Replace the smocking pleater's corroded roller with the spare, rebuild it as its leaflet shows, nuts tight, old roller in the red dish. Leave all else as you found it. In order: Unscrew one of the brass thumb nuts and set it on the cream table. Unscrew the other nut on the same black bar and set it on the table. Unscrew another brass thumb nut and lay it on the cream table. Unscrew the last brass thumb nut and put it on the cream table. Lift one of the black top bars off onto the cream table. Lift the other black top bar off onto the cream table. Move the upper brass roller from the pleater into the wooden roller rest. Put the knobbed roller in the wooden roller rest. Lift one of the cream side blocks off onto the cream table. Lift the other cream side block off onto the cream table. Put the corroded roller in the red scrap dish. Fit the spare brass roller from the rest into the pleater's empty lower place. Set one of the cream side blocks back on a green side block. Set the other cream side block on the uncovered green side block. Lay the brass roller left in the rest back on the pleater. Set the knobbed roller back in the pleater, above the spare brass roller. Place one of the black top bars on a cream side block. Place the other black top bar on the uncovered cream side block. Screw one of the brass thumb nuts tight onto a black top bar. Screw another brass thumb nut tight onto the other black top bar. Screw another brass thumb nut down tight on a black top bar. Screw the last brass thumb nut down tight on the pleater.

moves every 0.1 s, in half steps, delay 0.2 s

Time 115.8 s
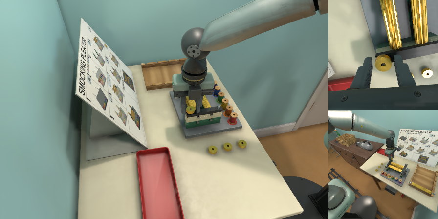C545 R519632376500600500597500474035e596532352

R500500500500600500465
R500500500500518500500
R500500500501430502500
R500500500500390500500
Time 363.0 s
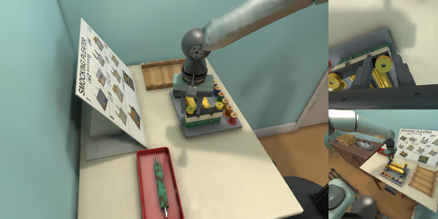C545 R519632375500600500401500485035e598531368

R500500500500400500465e503502521
R500500500500482500500
R500500500498570501500
R500502500498612501500
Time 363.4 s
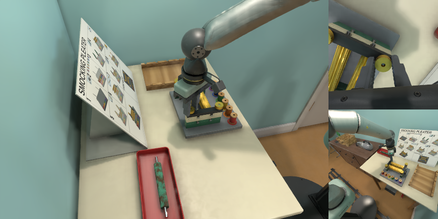C545 R519632375500600500425500433023e599531372

R500502500500620500500
R500502500500618500500
R500502500500618500500
R502502499500618500500
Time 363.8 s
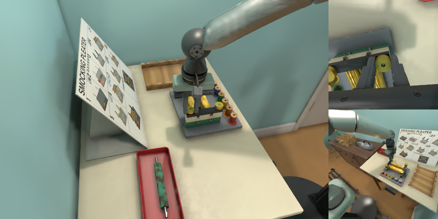C545 R519632375500600500403500525023e598531366

R502502499500618500500
R502502499500618500500
R502502499500618500500
R502502499500618500500
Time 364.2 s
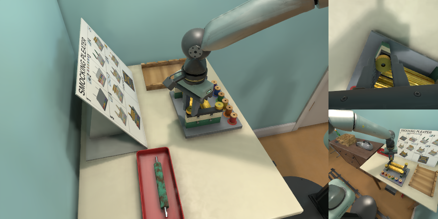C545 R519632375500600500450500586023e597531359

R502502499499618498500e493508460
R502502499499618498500
R502502499500618500500
R502502499500616500500
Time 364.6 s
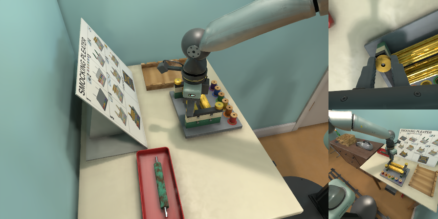C545 R519632376500600500546500589023e595532351

R502502499500618500500
R501502497500618500500
R501502497500618500500
R501502497498618501500
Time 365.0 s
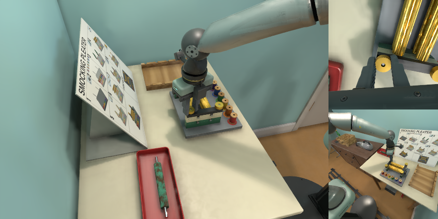C545 R519632376500600500595500530023e594534344

R501502497498618501500
R501502497500618500500
R501502497500618500500
R501502497500616500500
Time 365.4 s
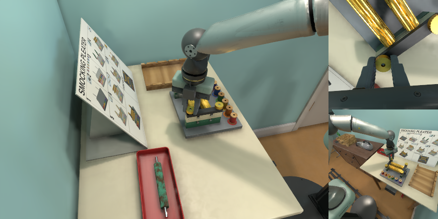C545 R519632376500600500583500444023e592538337

R501502497500608500500e490524464
R499500498500568500500
R499500498500524500500
hold
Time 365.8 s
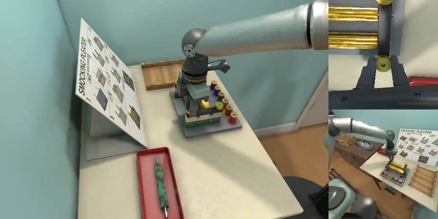C545 R519632376500600500523500403023e590542330

hold
R499500498500450500512
R499502498500400500500
R500500500500382500500
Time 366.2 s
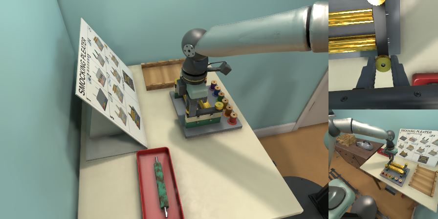C545 R519633375500600500536500407035e591541331

R501500502500382500500
R501500502500382500500
R500500500500382500500
R500500500500382500500
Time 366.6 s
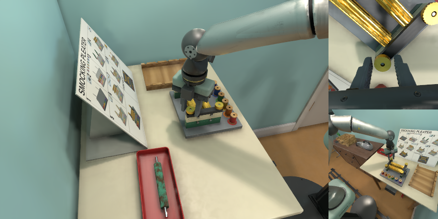C545 R519633375500600500595500470035e593536339

R500498500500382500500e506488529
R500500500500382500500
R500500500500382500500
R501500502500382500500
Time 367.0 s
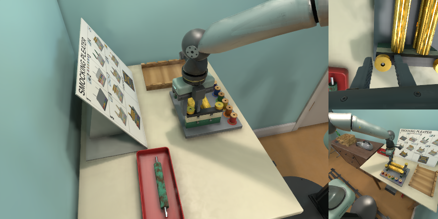C545 R519633375500600500576500565035e595533346

R500500500500382500500
R500500500500382500500
R500500500500384500500
R500500500500384500500
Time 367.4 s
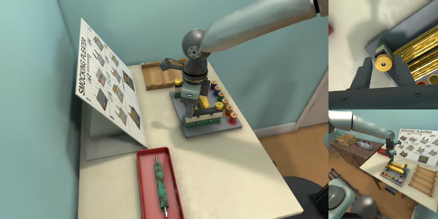C545 R519633375500600500507500600035e596531354

R500500500500382500500
R500498500500382500500
R500498500500382500500
R500500500500382500500
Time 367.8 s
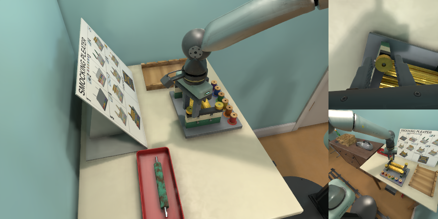C545 R519632375500600500420500559035e597531361

R500502500500384500500
R500502500500384500500
R500500500500382500500e503502524
R500500500500382500500
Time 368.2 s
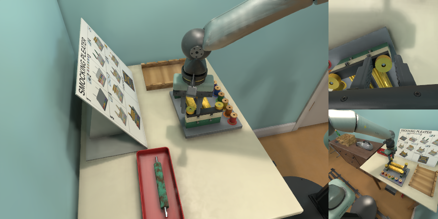C545 R519633375500600500401500486035e598531369

R499500498500398500465
R500500500500482500500
R500500500500570500500
R500500500500610500500
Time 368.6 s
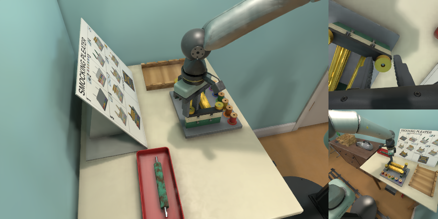C545 R519633375500600500420500440025e598532372

R500500500501618502500
R500500500501620502500
R500500500500618500500
R502500499500618500500
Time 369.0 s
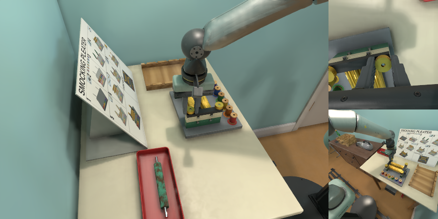C545 R519633375500600500403500525025e598531365

R502500499500618500500
R502500499500618500500
R502500499500618500500
R502500499500618500500
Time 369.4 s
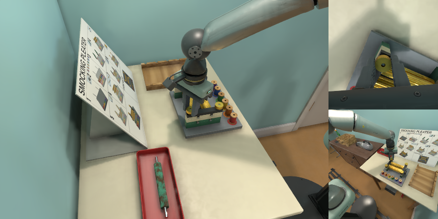C545 R519633376500600500459500591025e597531359

R502500499500618500500
R502500499500618500500
R502500499500618500500e493510460
R502500499500618500500
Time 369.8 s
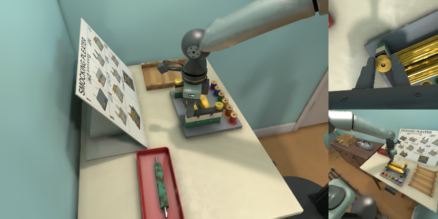C545 R519633376500600500536500593025e595532352

R502500499500618500500
R501500497500618500500
R501500497500618500500
R501500497500616500500
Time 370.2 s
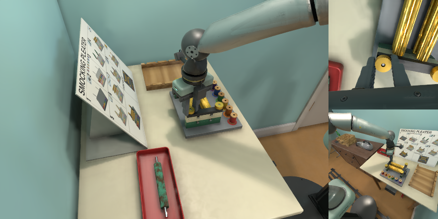C545 R519633376500600500598500519025e594535344

R501500497500616500500
R501500497500618500500
R501500497500618500500
R501500497500618500500
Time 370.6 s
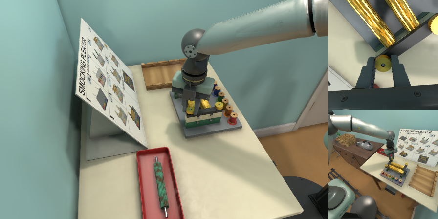C545 R519633376500600500583500444025e592538337

R501500497500610500500e490524464
R499500498500568500500
R499500498500524500500
hold
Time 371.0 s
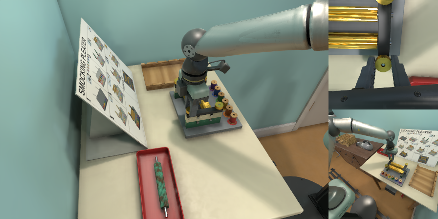C545 R519633376500600500522500403025e590542330

hold
R499500498500448500510
R499500498500398500500
R500500500500382500500
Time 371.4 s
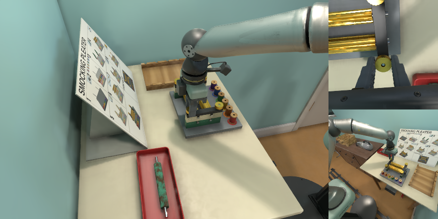C545 R519633375500600500536500407034e591541331

R501500502500382500500
R500500500500382500500
R500500500500382500500
R500500500500382500500
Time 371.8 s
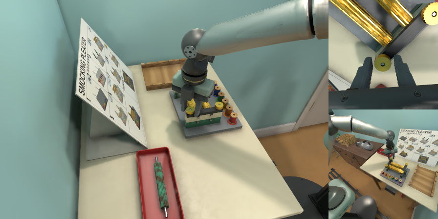C545 R519633375500600500598500481035e593537339

R501500502500382500500e506488529
R500500500500382500500
R500500500500382500500
R500500500500382500500
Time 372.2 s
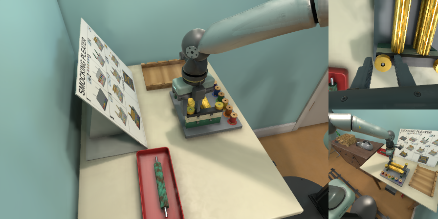C545 R519633375500600500583500556035e594534346

R500500500499382498500
R500498500500382500500
R500500500500382500500
R500500500500382500500
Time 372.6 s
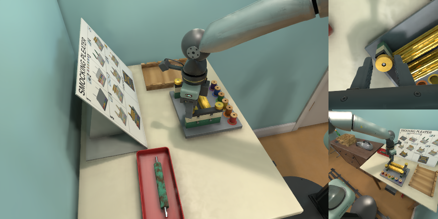C545 R519633375500600500507500600035e596532354

R500500500500384500500
R500500500500384500500
R500500500500382500500
R500500500500382500500
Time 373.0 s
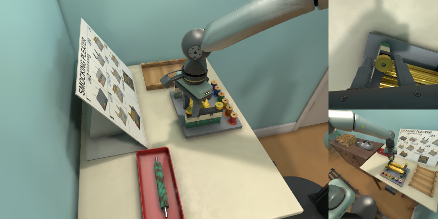C545 R519633375500600500427500568035e597531361

R502500499500382500500
R500500500500382500500
R501500502500382500500e504502526
R500500500500384500500
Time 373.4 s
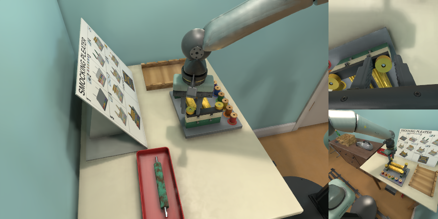C545 R519633375500600500401500485035e598531368

R499500498500384500500
R500500500500382500500
R500500500500390500500
R500502500500432500500
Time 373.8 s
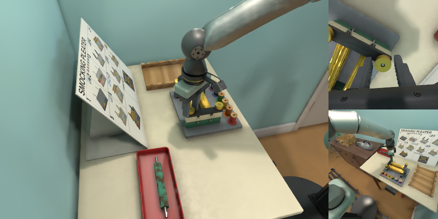C545 R519633375500600500459500409035e599532375

R500500500498476501500
hold
R500500500
hold
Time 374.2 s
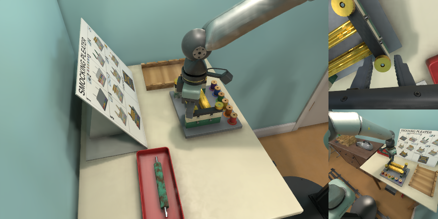C545 R519633375500600500479500402035e599532378

hold
R500500500500500500465
hold
hold
hold
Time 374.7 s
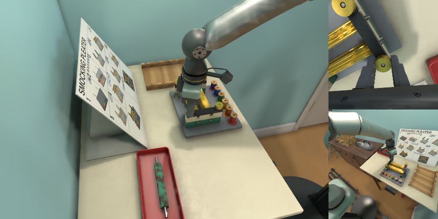C545 R519633376500600500478500402023e599532378

R499500498500528500500
R499500498500576500500
R499500498500606500500
R500500500500616500500
R500500500500618500500
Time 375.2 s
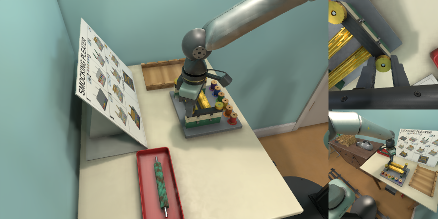C545 R519633375500600500436500423023e599532374

R500500500500618500500
R500500500500618500500
R500500500500618500500
R500500500500618500500
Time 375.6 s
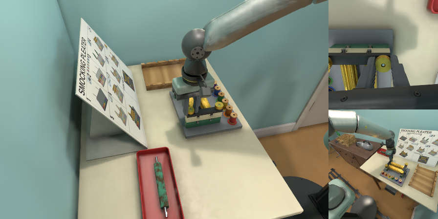C545 R519633375500600500400500503023e598531367

R502500499500618500500
R502500499500618500500
R502500499500618500500
R502500499500618500500e494504462
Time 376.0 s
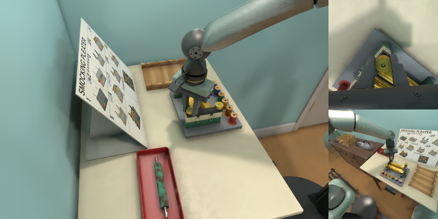C545 R519633375500600500431500573023e597531360

R502500499500618500500
R502500499500618500500
R502500499500618500500
R502500499500618500500
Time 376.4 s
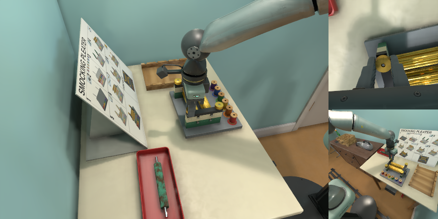C545 R519633376500600500514500599023e595532352

R502500499500618500500
R501500497500616500500
R501500497500618500500
R501500497500620500500
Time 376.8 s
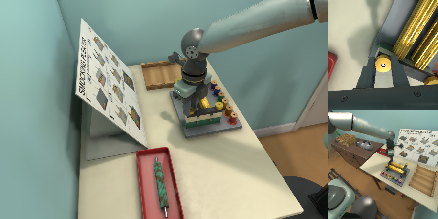C545 R519633376500600500591500541023e594534345

R500500500500500500500
hold
hold
hold
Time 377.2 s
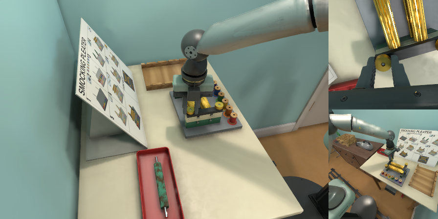C545 R519633375500600500598500518024e594535343

hold
R499500503500502500500
R499500503500526500500
R500500504500554500500
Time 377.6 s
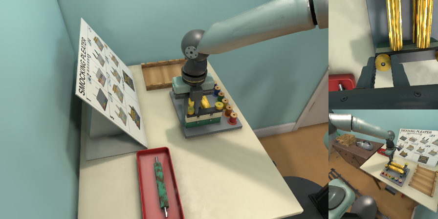C545 R519633375500600500599500516023e594535344

R500500504500570500500
R501500502500574500500
R500500500500574500500
R499500498502568499500
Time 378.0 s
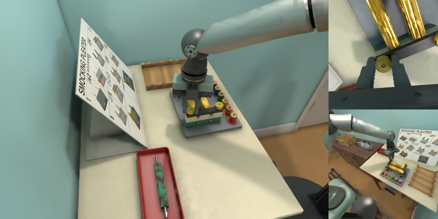C545 R519633376500600500595500467025e593536340

R498500501502542499500
R497500499501514502500
hold
hold
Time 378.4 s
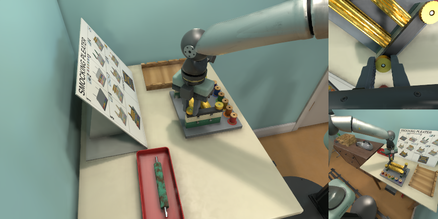C545 R519633376501600500583500444023e592538337

R498500501501528502500
R498500501501556502500
R498500501500566500500
R498500501500564500500
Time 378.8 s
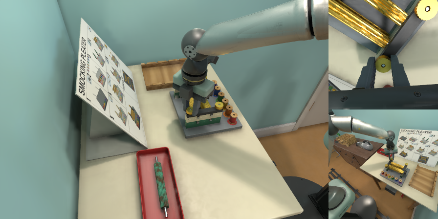C545 R519633376500600500567500425025e592539336

R498500501501542502500
hold
hold
R499500503500502500510
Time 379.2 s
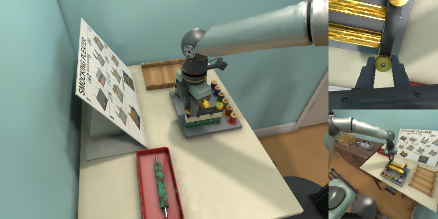C545 R519633376500600500547500412025e591540333

hold
hold
hold
R500498500
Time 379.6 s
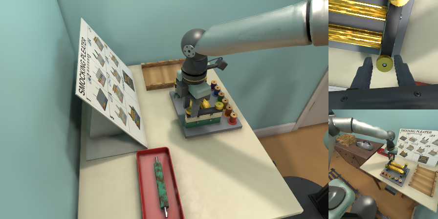C545 R519633376500600500546500411035e591540333

R500482500e504498495
R500466500500494500540
R503458501500460500540
R506460506500424500540
R514464515500404500540
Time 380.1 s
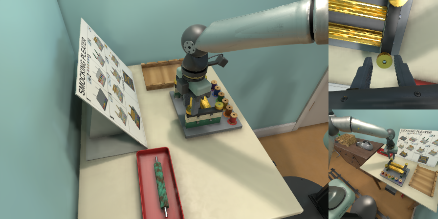C545 R519627376500600500557500418035e593538334

R521468523500398500540
R526472531500396500540
R530478535499394498540
R533480536499394498533
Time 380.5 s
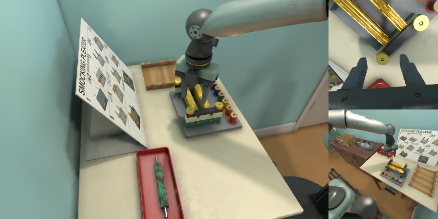C545 R523619381499600501598501480077e599530343

R532478534500394500500
R532478534500394500500
R531478537500394500500
R531480537502394499500
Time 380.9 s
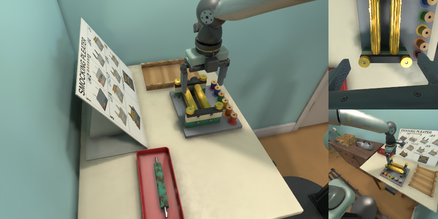C545 R530615389500600500582500557110e606524352

R531480537502396499500
R529480534499398498500
R528480532499404498500
R522486524500426500500
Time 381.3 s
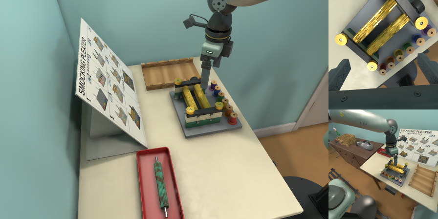C545 R536611396500600500526500597110e613520360

R515490517500452500500
R507496508500476500500
hold
R500500500
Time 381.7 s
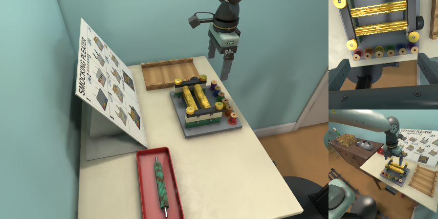C545 R540608401500600500477500597110e617518363

hold
hold
hold
hold
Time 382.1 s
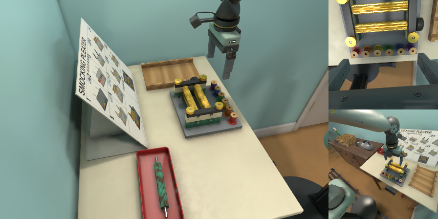C545 R540608401500600500477500597110e617518363

hold
hold
hold
hold
